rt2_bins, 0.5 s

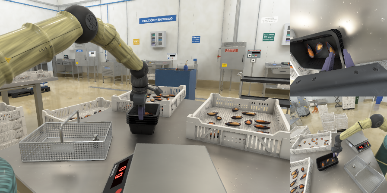R 546 -488 106, 25 -11 -96, -87 41 -27, 30. Camera -273 -268 386, 94 -27 -22, -28 -96 0

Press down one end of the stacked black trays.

0 129 128 126 128 128 128 255
